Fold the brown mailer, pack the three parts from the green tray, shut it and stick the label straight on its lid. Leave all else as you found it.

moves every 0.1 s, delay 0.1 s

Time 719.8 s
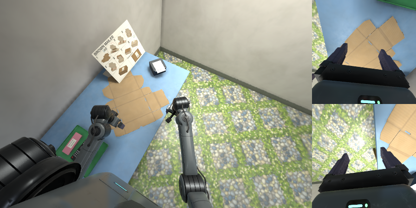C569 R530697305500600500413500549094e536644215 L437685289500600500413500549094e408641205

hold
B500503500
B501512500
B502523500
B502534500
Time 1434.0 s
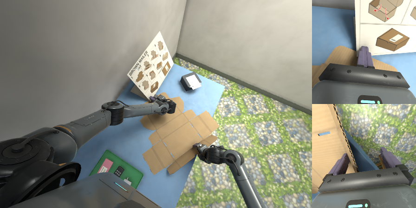C568 R572719249497600506553506416094e594629175 L489712348440556556568499573000e449633292

hold
hold
hold
hold
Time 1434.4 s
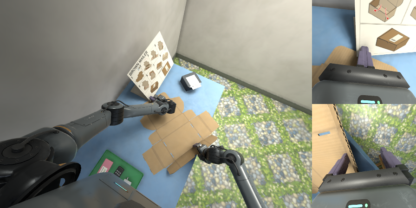C568 R572719249497600506553506416094e594629175 L489712348440556556568499573000e449633292

hold
hold
hold
hold
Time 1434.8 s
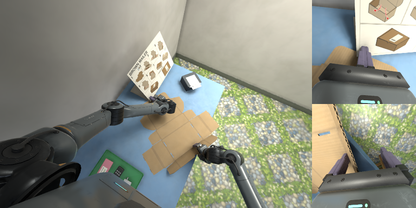C568 R572719249497600506553506416094e594629175 L489712348440556556568499573000e449633292

hold
hold
hold
hold
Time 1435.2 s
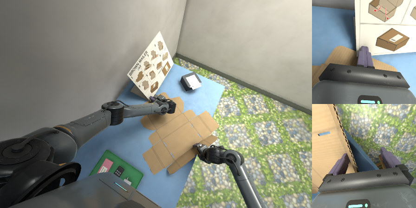C568 R572719249497600506553506416094e594629175 L489712348440556556568499573000e449633292

hold
hold
hold
hold
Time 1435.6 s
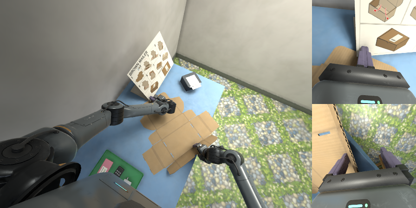C568 R572719249497600506553506416094e594629175 L489712348440556556568499573000e449633292

hold
hold
hold
hold
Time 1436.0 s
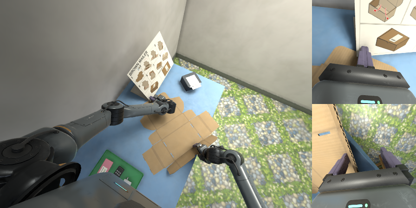C568 R572719249497600506553506416094e594629175 L489712348440556556568499573000e449633292

hold
hold
hold
hold
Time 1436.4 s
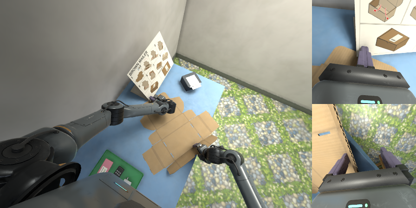C568 R572719249497600506553506416094e594629175 L489712348440556556568499573000e449633292

hold
L485507507
hold
hold
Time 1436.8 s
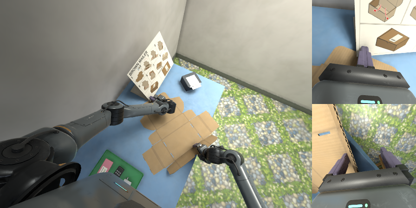C568 R572719249497600506553506416094e594629175 L489712348440556556568499573000e449633292

R508511483
hold
hold
L484507507
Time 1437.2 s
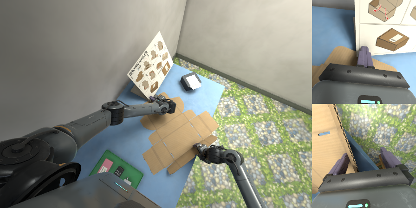C568 R572719249497600505553506416094e594629175 L489712348440556556568499573000e449633292

hold
hold
hold
hold
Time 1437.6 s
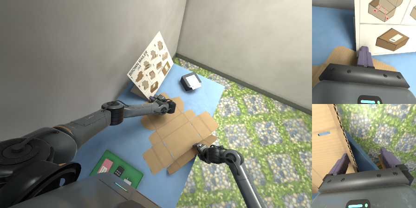C568 R572719249497600505553506416094e594629175 L489712348440556557568499573000e449633292

hold
hold
hold
hold
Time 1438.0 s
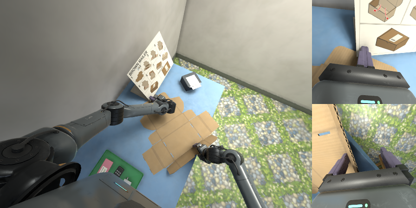C568 R572719249497600505553506416094e594629175 L489712348440556557568499573000e449633292

hold
hold
hold
hold
hold
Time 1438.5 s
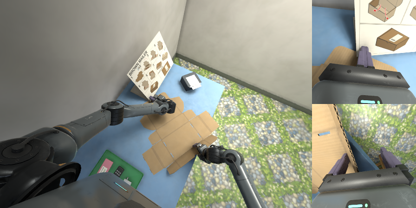C568 R572719249497600505553506416094e594629175 L489712348440556557568499573000e448633292

hold
hold
hold
hold
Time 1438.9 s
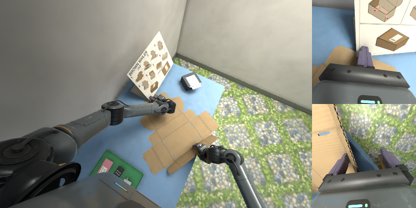C568 R572719249497600505553506416094e594630175 L489712348440556557568499573000e448633292

hold
hold
hold
hold
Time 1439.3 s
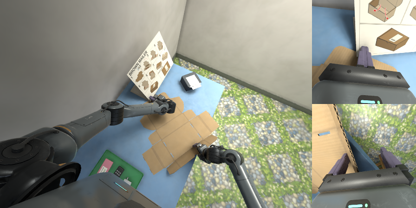C568 R572719249497600505553506416094e594630175 L489712348440556557568499573000e448633292

hold
hold
L485507507
hold
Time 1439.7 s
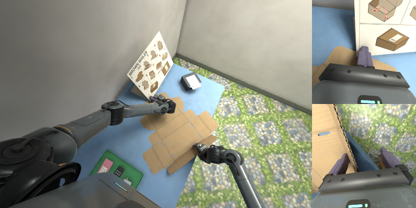C568 R572719249497600505553506416094e594630175 L489712348440556557568499573000e448633292

hold
hold
hold
hold
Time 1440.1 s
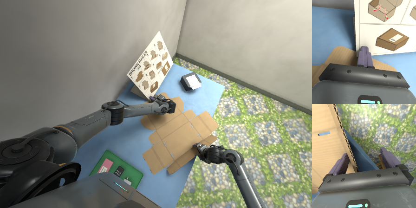C568 R572719249497600505553506416094e594629175 L489712348440556557568499573000e449633292

hold
hold
hold
hold
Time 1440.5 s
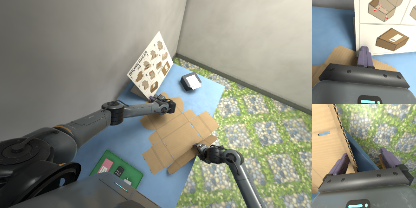C568 R572719249497600505553506416094e594629175 L489712348440556557568499573000e449633292

hold
hold
hold
hold
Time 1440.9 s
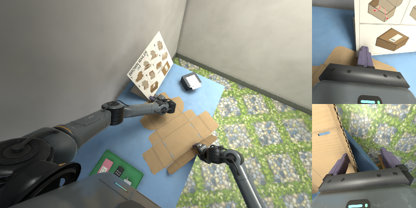C568 R572719249497600505553506416094e594629175 L489712348440556557568499573000e449633292

hold
hold
hold
hold
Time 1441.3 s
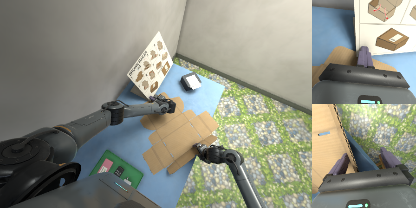C568 R572719249497600505553506416094e594630175 L489712348440556557568499573000e449633292

hold
hold
hold
hold
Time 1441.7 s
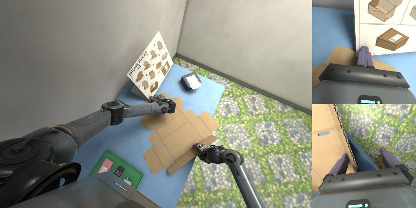C568 R572719249497600505553506416094e594630175 L489712348440556557568499573000e449633292

hold
hold
hold
hold
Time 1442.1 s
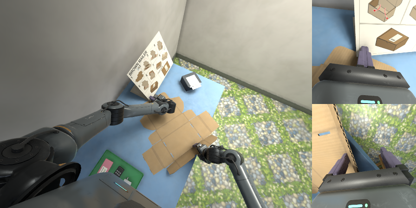C568 R572719249497600505553506416094e594629175 L489712348440556557568499573000e449633292

hold
hold
hold
hold
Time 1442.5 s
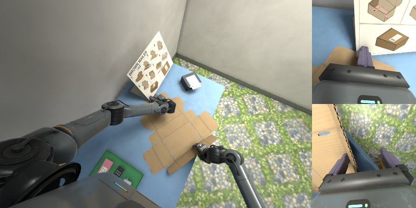C568 R572719249497600505553506416094e594630175 L489712348440556557568499573000e449633292

hold
hold
hold
hold
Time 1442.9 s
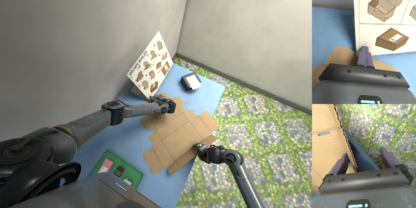C568 R572719249497600505553506416094e594630175 L489712348440556557568499573000e449633292

hold
hold
hold
hold
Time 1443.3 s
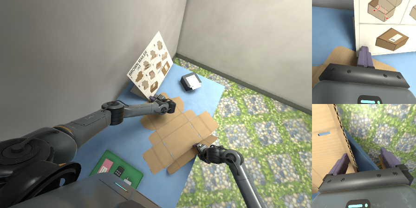C568 R572719249497600505553506416094e594630175 L489712348440556557568499573000e449633292

hold
hold
hold
hold
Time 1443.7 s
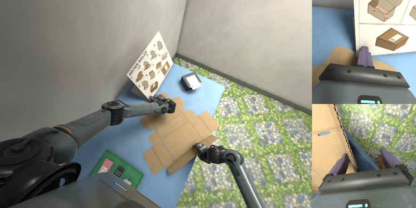C568 R572719249497600505553506416094e594630175 L489712348440556557568499573000e449633292

hold
hold
hold
hold
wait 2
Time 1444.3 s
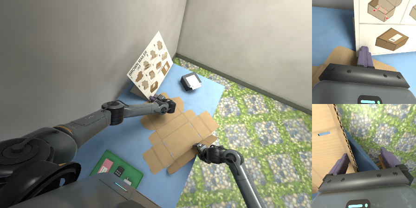C568 R572719249497600505553506416094e594630175 L489712348440556557568499573000e449633292

hold
hold
hold
hold
hold
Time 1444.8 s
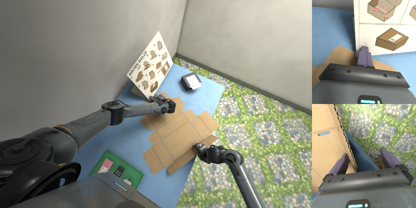C568 R572719249497600505553506416094e594630175 L489712348440556557568499573000e449633292

hold
L485507506
hold
L484507506
R509512483
hold
L484507507
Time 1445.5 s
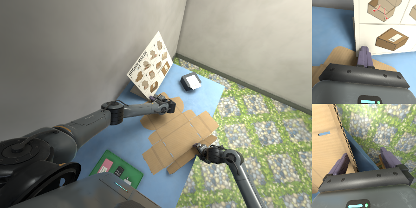C568 R572719249497600505554506416094e594630175 L489712348440556557568499573000e448633292

hold
hold
L483507507
hold
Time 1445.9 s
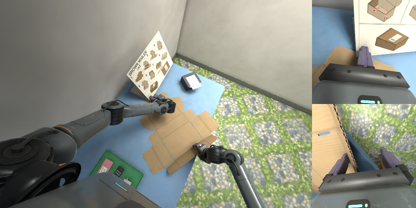C568 R572719249497600505554506416094e594629175 L489712348440556557568499573000e448633292

hold
hold
hold
hold
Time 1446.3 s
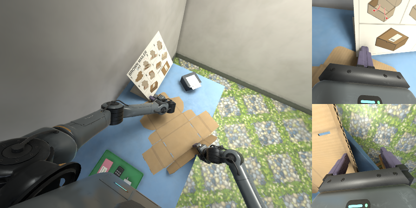C568 R572719249497600506554506416094e594630175 L489712348440556557568499573000e448633292

hold
hold
hold
L483507507
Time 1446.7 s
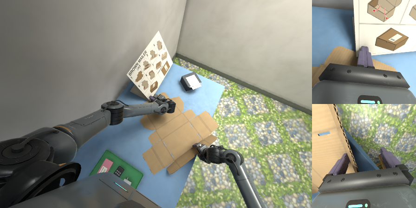C568 R572719249497600505554506416094e594630175 L489712348440556557568499573000e448633292

hold
hold
hold
hold
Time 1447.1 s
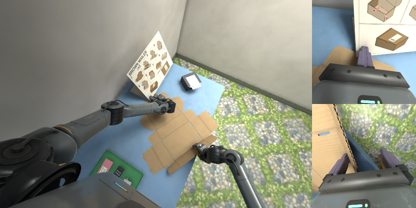C568 R572719249497600505554506416094e594629175 L489712349440557557568499573000e448633292

hold
hold
hold
hold
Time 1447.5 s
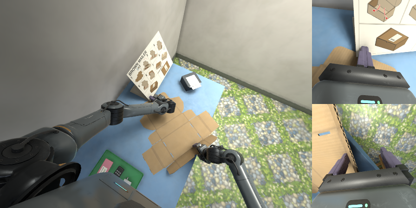C568 R572719249497600506554506416094e594630175 L489712349440556557568499573000e448633292

hold
hold
hold
hold
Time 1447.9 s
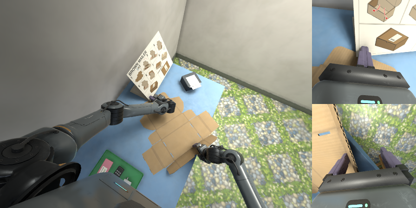C568 R572719249497600506554506416094e594630175 L489712349440556557568499573000e448633292

hold
hold
hold
hold
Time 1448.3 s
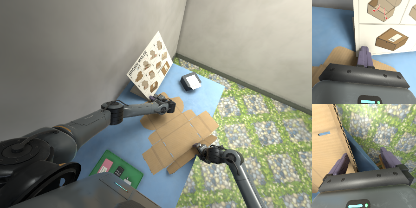C568 R572719249497600506554506416094e594630175 L488712349440556557568499573000e448633292

hold
hold
hold
hold
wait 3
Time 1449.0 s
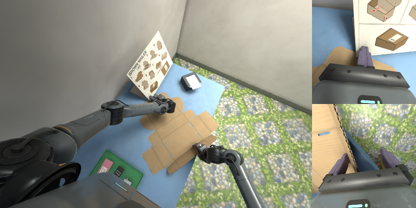C568 R572719249497600506554506416094e594630175 L488712349440556557568499573000e448633292

hold
hold
hold
R509512483
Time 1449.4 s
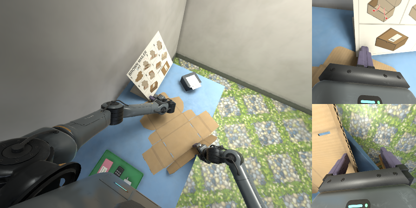C568 R572719249497600506554506416094e594630175 L488712349440556557568499573000e448633292

hold
hold
hold
hold
hold
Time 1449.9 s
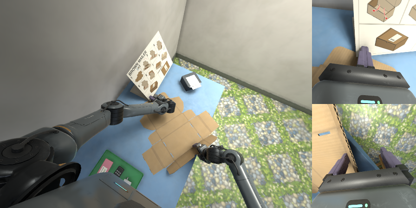C568 R572719249497600506554506416094e594630175 L488712349440556557568499573000e448633292

hold
hold
hold
hold
hold
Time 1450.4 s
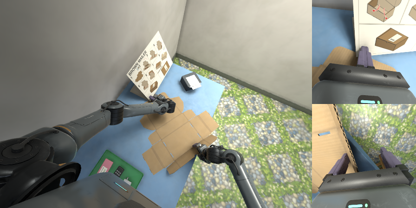C568 R572719249497600506554506416094e594630175 L488712349440556557568499573000e448633292

hold
hold
hold
hold
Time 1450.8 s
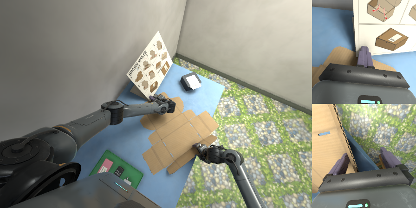C568 R572719249497600506554506416094e594630175 L488712349440556557568499573000e448633292

hold
hold
hold
hold
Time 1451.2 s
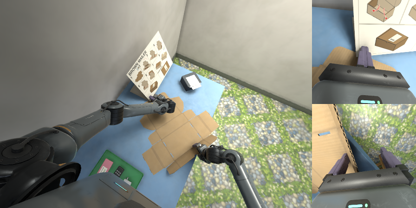C568 R572719249497600506554506416094e594630175 L488712349440556557568499573000e448633292

hold
hold
hold
hold
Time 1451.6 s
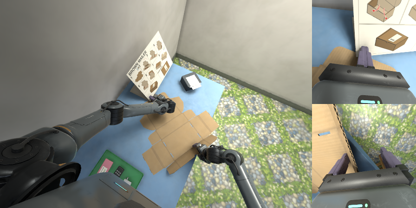C568 R572719249497600506554506416094e594630175 L488712349440556557568499573000e448633292

hold
hold
hold
hold
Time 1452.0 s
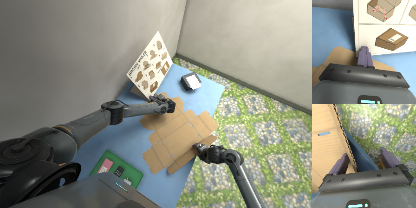C568 R572719249497600506554506416094e594630175 L488712349440556557568499573000e448633292

hold
hold
hold
hold
hold
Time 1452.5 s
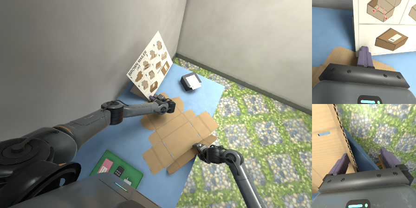C568 R572719249497600506554506416094e594630175 L488712349440556557568499573000e448633292

hold
hold
hold
hold
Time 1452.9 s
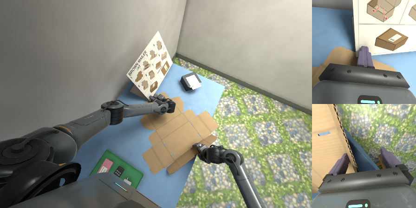C568 R572719249497600506554506416094e594630175 L488712349440556557568499573000e448633292

hold
hold
hold
hold
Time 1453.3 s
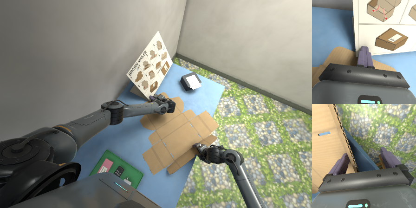C568 R572719249497600506554506416094e594630175 L488712349440556557568499573000e448633292

L483507506
hold
L483507507
R508512483
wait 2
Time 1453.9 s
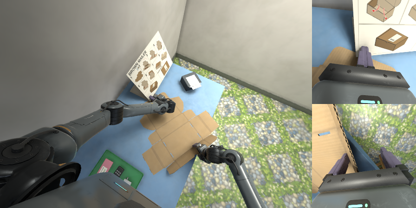C568 R572719249497600505554506416094e594630175 L488712349440556557568499573000e448633292

hold
L483507507
hold
hold
hold
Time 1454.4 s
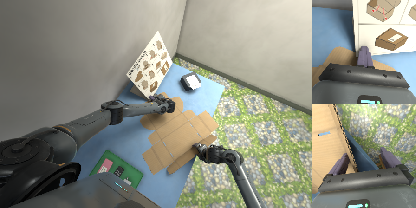C568 R572719249497600506554506416094e594630175 L488712349440556557568499573000e448633292

hold
hold
hold
hold
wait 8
